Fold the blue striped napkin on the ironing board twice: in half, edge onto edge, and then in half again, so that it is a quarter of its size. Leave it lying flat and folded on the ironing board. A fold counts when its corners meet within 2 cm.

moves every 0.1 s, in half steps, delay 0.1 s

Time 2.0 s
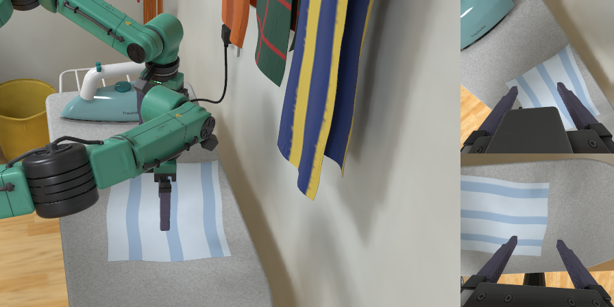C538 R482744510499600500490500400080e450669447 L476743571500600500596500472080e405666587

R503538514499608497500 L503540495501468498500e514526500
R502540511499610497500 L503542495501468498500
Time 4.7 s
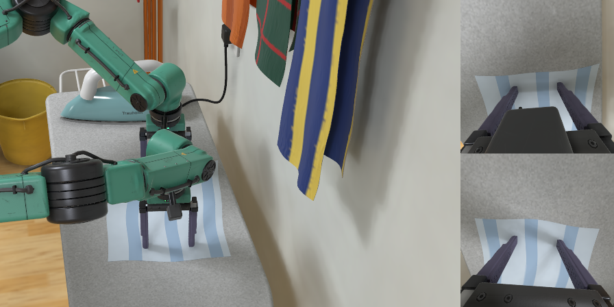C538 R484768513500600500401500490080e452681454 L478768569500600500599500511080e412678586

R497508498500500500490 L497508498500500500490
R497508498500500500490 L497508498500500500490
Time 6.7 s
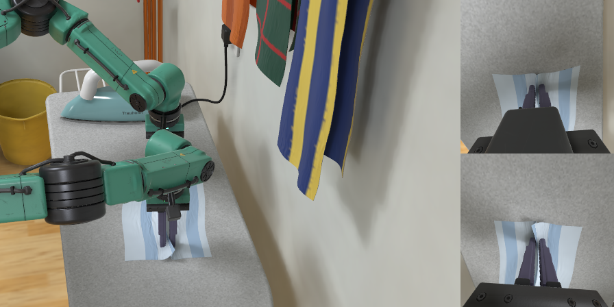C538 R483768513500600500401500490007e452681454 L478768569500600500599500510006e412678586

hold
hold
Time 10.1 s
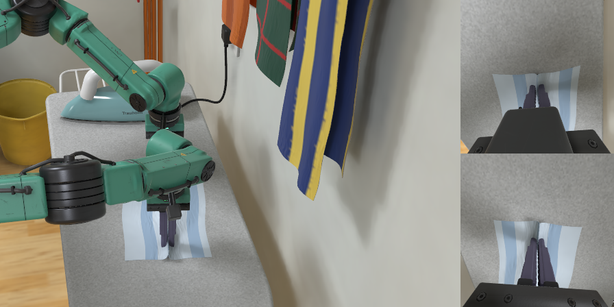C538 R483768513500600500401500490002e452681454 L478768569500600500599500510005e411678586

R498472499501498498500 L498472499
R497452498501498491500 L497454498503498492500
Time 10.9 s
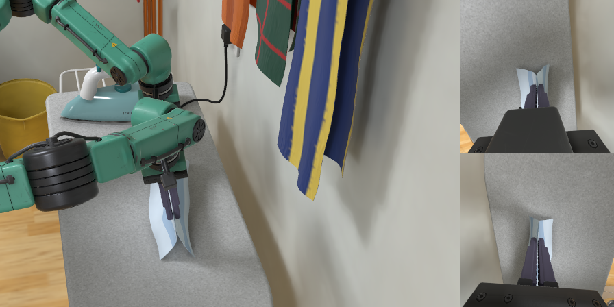C538 R488746513517599503403517485002e449667447 L481748569517598503597483515002e402670592

R582472482503496478500 L563464482504494479500
R587486481504494476500 L573480481504494479500
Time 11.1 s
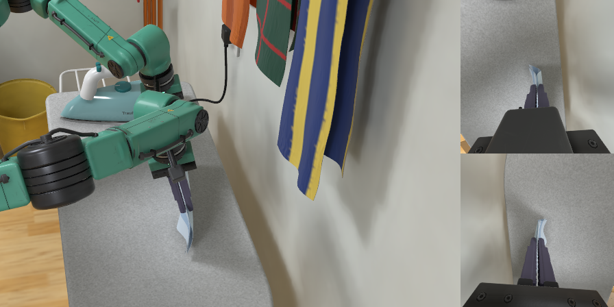C538 R497740511526596505405526483002e449666446 L487741567526596505595473517002e404668590

R584494482504494476500 L573490481504494476500
R568498485503496481500 L558498486503496481500
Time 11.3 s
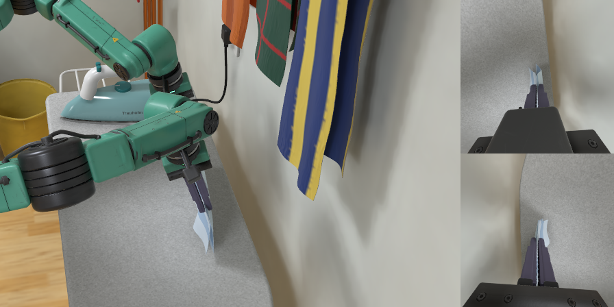C538 R506739510534594507408534481002e449667445 L495739565533594507592466519002e407669587

R548500489502496487500 L541498489503496485500e523502477
R525500495501498491500 L521500494
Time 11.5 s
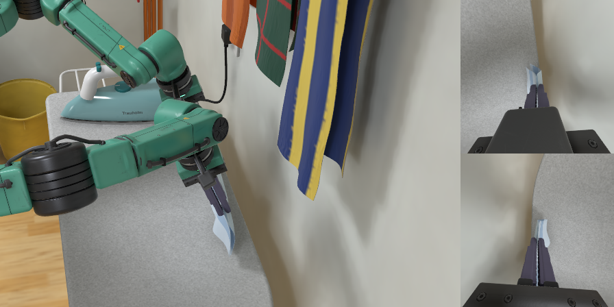C538 R512739508538592508410539481002e449667445 L500739564538592508590461520002e408669586

R507500497
L497500501
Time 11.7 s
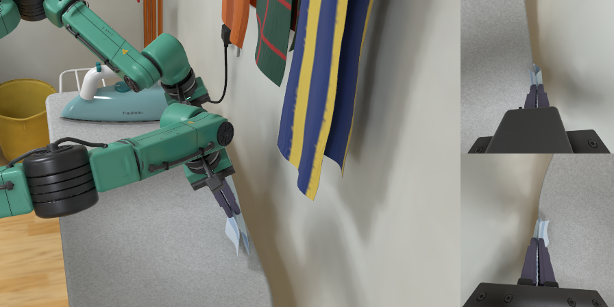C538 R515739508541591509411542480002e450668445 L503739563541591509588458520002e410669584

hold
hold
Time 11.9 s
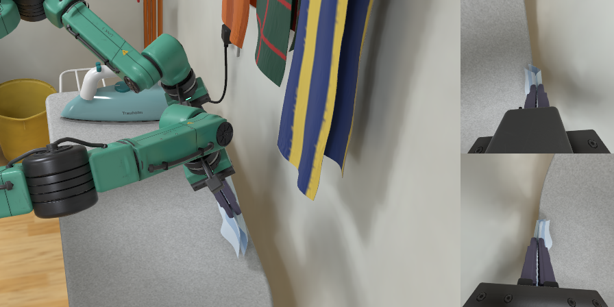C538 R515739508541591509412542480002e450668445 L503739563541591509588458520002e410669584

hold
hold
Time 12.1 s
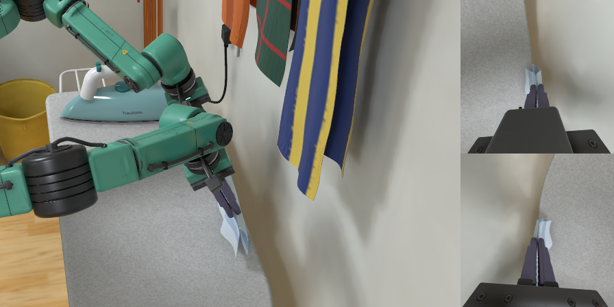C538 R515739508541591509412542480002e450668445 L503739564541591509588458520002e410669584

hold
hold
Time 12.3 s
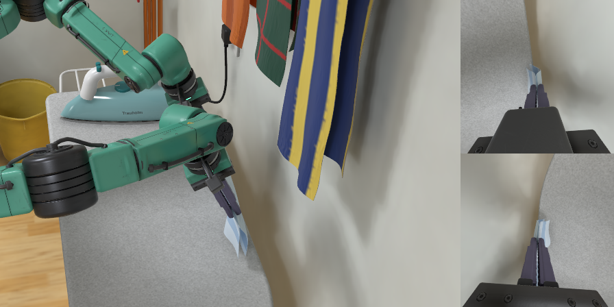C538 R515739508541591509412542480002e450668445 L503739564541591509588458520002e410669584

hold
hold
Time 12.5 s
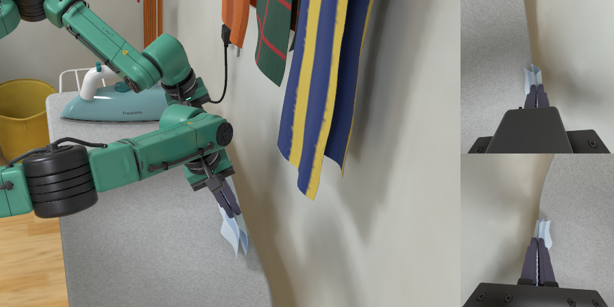C538 R515739508541591509412542480002e450668445 L503739564541591509588458520002e410669584

hold
hold
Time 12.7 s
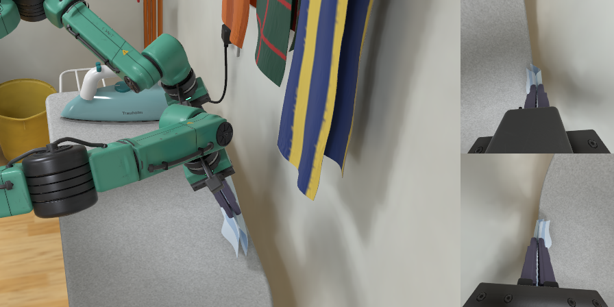C538 R515739508541591509412542480002e450668445 L503739564541591509588458520002e410669584

hold
hold
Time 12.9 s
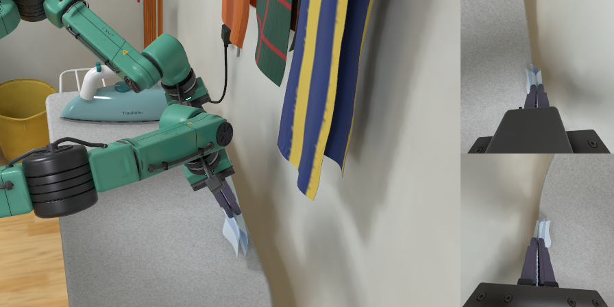C538 R515739508541591509412542480002e450668445 L503739564541591509588458520002e410669584

hold
hold
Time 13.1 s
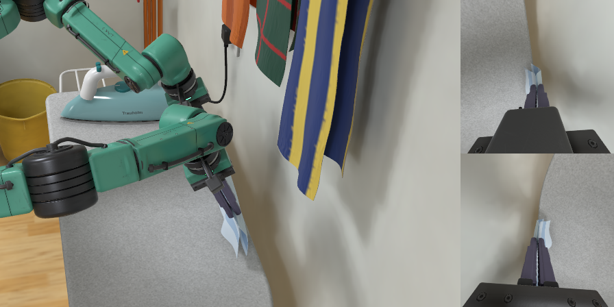C538 R515739508541591509412542480002e450668445 L503739564541591509588458520002e410669584

hold
hold
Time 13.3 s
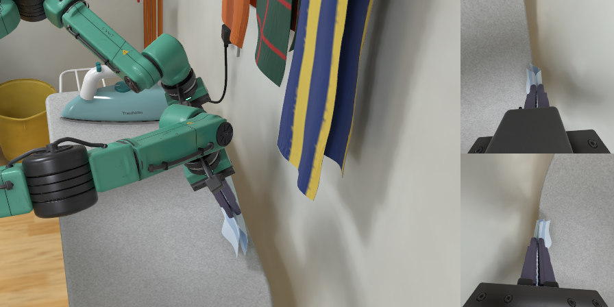C538 R515739508541591509412542480002e450668445 L503739564541591509588458520002e410669584

hold
hold
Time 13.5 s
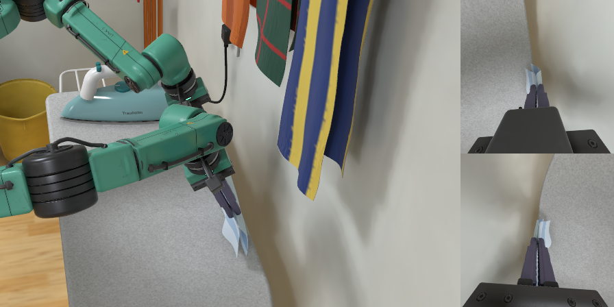C538 R515739508541591509412542480002e450668445 L503739564541591509588458520002e410669584

hold
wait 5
R483514493501500491500 L482514498503500492500e489516519
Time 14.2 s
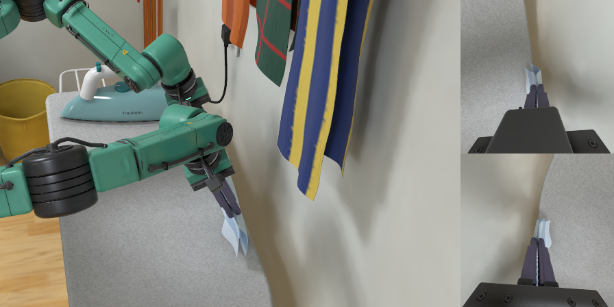C538 R515739508541591509412542480002e450668445 L503739564541591509588458520002e410669584

R465530491504500483500e496496471 L466530494504500486500e474528538
R444534487504500479500e493500459 L443538488504500483500e463544552
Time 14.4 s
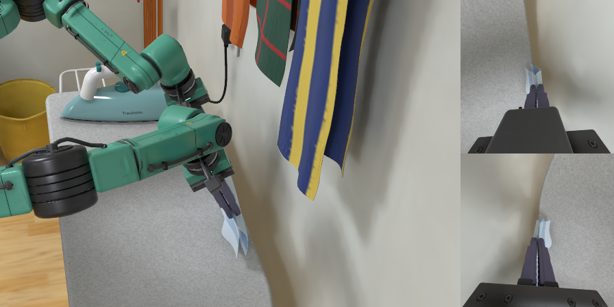C538 R513742507545589510413546480002e449667442 L501742563544589510587455520002e407671588

R430534482503500481500e496510456 L431538485504500483500e456558555
R430540482503500481500e500524464 L431542485504500483500e458572549
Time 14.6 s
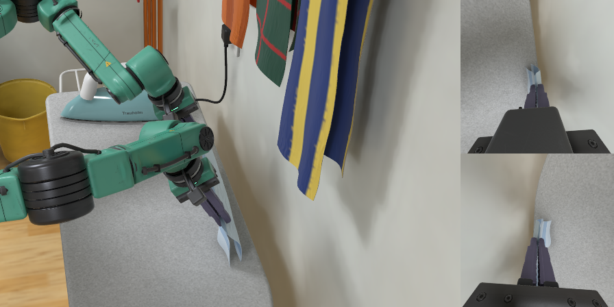C538 R507746506552585512417553481002e448668436 L495746562549586512584450519002e402677594

R438550485504500483500e506544470 L439550483503500485500e457600536
R445554489503500485500e509594458 L445552485502500487500e452620528
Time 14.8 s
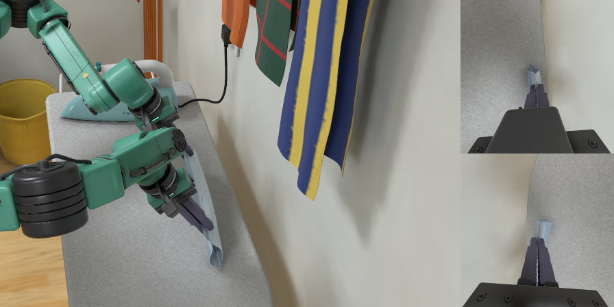C538 R501749505556582513420557482002e448669434 L489749560553584512582446518002e400681597

R451550491503500485500e501634448 L449548490503500485500e448616516
R457542486505502482500e487636451 L451544491503500485500e446600505
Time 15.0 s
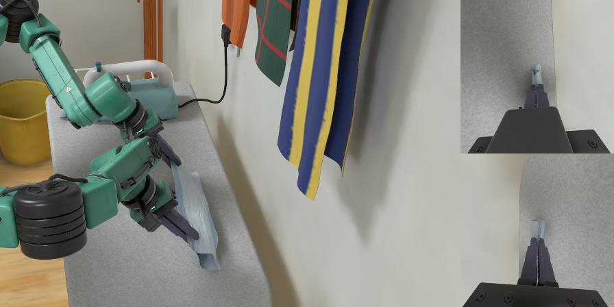C538 R495755504560579514423561482002e449678430 L484755559557581513580442518002e395693600

R455538484504502483500e477614463 L452540489503498488500e448584499
R458534487502500487500e473588475 L457534493504498491512e456564494
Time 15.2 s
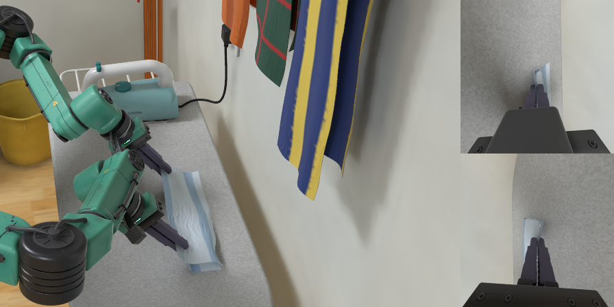C538 R490761502566574515428567484002e447698423 L477761558561578514576437517002e387708601

R476522493e483550489 L473522497502500494500e474534495
R492508497499500497500
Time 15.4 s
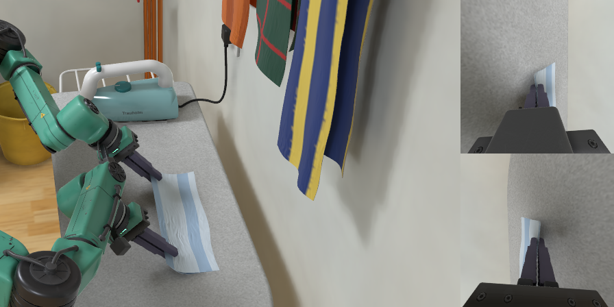C538 R485764501568571516430570484002e444704421 L473764557564576515574435517002e383712600

hold
L497496498500500500504
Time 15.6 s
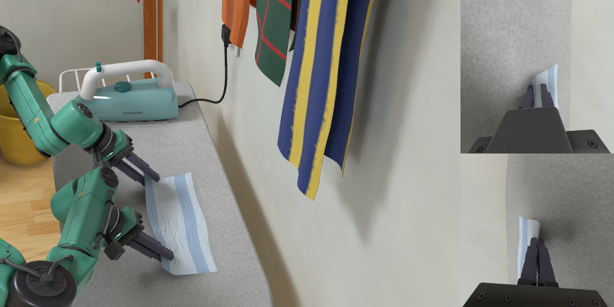C538 R485764501569571515431570484002e444704421 L473765557564575515574434517014e383712600

L478486493
R496498499501500498500 L462472489500500500504
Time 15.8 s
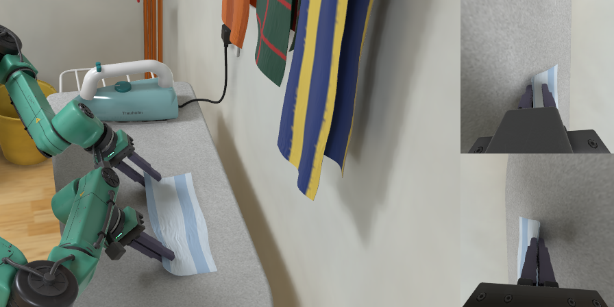C538 R486765501569571515431570484002e444704421 L473765557564576514574434517018e383712600

L452462489e476498508
R500496500497496498500 L453452491501500503508e477500506
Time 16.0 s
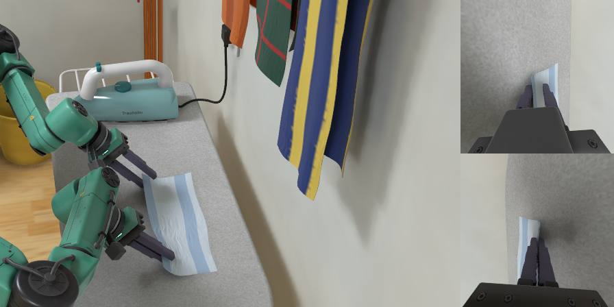C538 R485765501569571516431571484002e444704421 L468761556564575514574434517022e379711602

R513482506483484496500 L469436496499498509500e494500501
R526468512470468494500 L486420503496498517511e514496497
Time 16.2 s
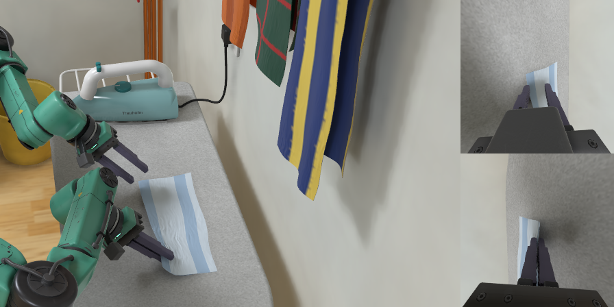C538 R485764501569570516432571483002e444704421 L464757555564576514574435517030e378711602

R537454524455454492500 L491406513495500526500e526490498
R539446536446444488500 L491400525494500527511
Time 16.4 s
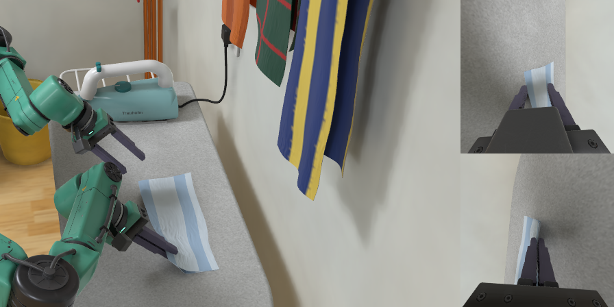C538 R488761502569571516436570468002e446701423 L462749555559579514577439518041e379711602

R534446549442440486500 L485400540494500527500
R527450557442438486500 L481406557494500527511
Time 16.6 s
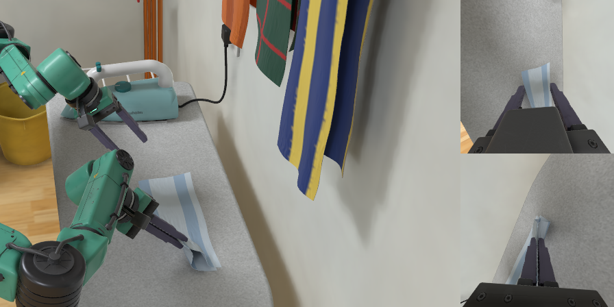C538 R492756506569571515447563443002e448697426 L462739558551585512583448519052e382708602

R519456565441438484500 L477418571494500527500
R512462573441438484500 L476432583494500527511
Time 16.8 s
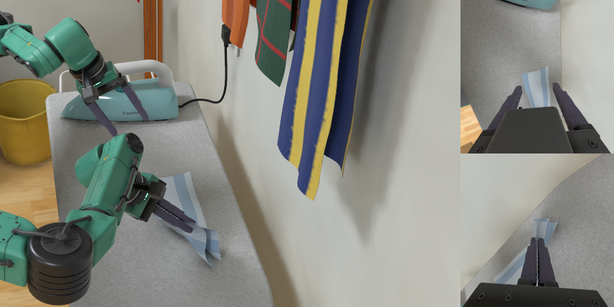C538 R496751512569571515465551421002e450693432 L460729564543590510588456520063e383703603

R504472577440438486500 L475448591494500527500e491450511
R496480582441438487500e505468585 L474460593494500527506e482448512
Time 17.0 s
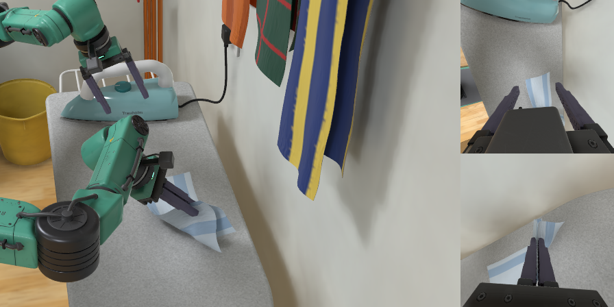C538 R498746522569571515493527404002e453688444 L457720575531595507592468521074e381696605

R487490580442438486500 L478474579496500521500e488464507
R478498579442438486500 L484486557497500515500e496484502
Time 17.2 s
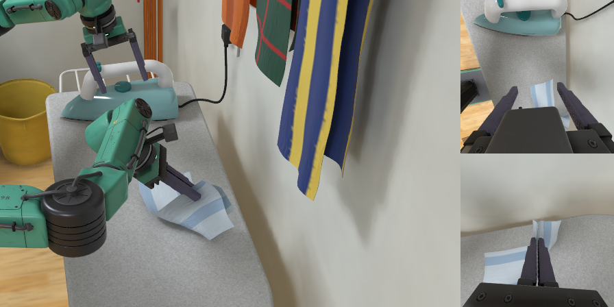C538 R497745528569571515510511401002e453686449 L455717583524597505595476522080e380693606

R470508574442438486500 L489494527e503492499
R465516570441438487500
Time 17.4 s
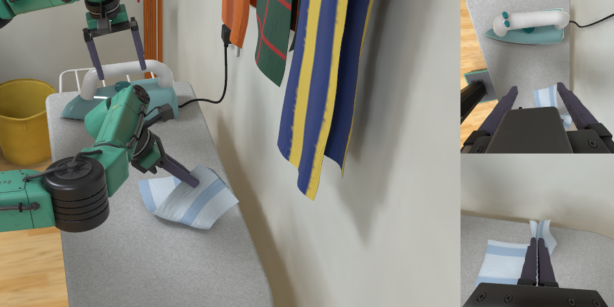C538 R495745540569571515537483409002e451683462 L453715590518598503596482522080e379691606

R459526562441438487500 L498498496
R452532554441438487500
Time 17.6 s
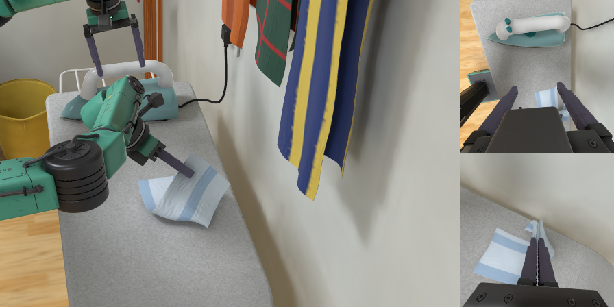C538 R492747545569571515551467420002e450683467 L453715591517598503596482522080e379691606

R447538544442438486500
R446544534444440487500
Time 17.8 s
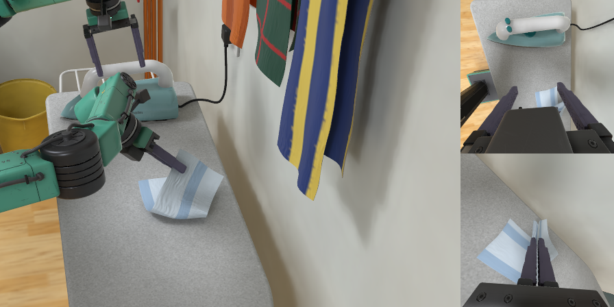C538 R487750551569571515564449443002e448684474 L453715591517598504596482522080e379691606

R451544520447444489500
R456542509452450489500
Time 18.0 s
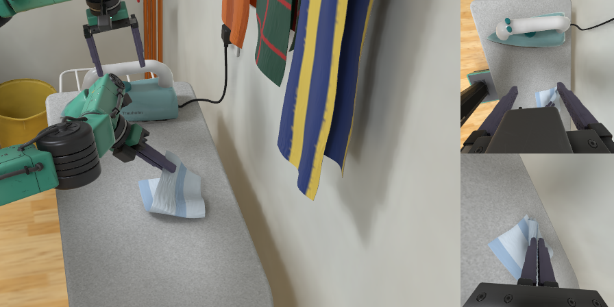C538 R482755556569570516571437470002e445685480 L453715591517598504596482522080e379691606

R462536499461460491500
R471528497470470494500
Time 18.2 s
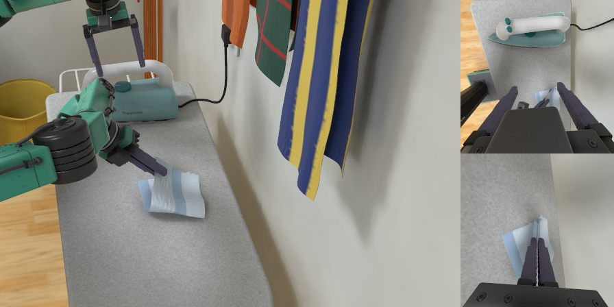C538 R476761557569570516571430501002e442686484 L453715591517598504596482522080e379691606

R483514496484484499500
R493504496496494499500 L499498497
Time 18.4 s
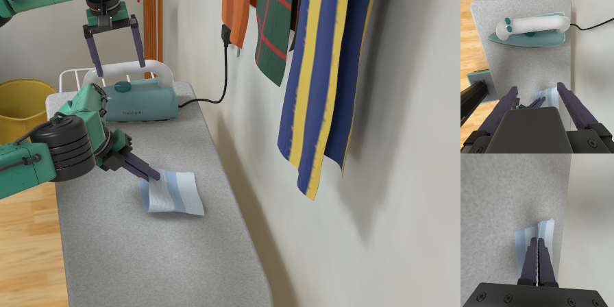C538 R474763557569570516569429512002e442686485 L453715591517598504596482522080e379691606

hold
hold
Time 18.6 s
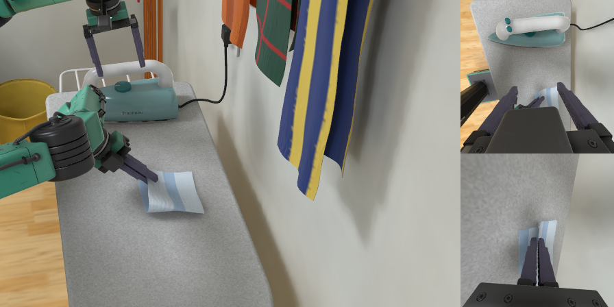C538 R473764557569570516569429516002e442686485 L453715591517598504596482522080e379691606

R498498499
R498498499500500500512
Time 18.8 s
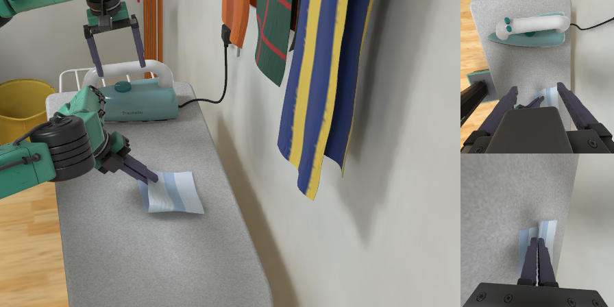C538 R473764557569570516569429516002e442686485 L453715590517598504596482522080e379691606

hold
hold
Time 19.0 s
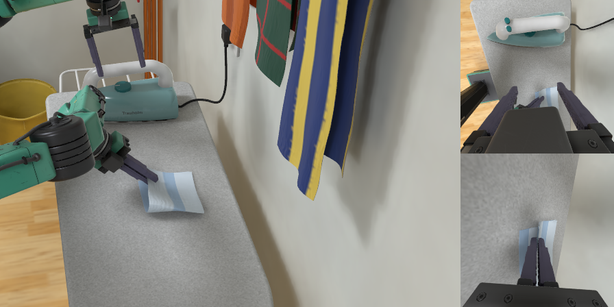C538 R473764557569570516569429516011e442686485 L453715591517598504596482522080e379691606

hold
R499498497500500500504
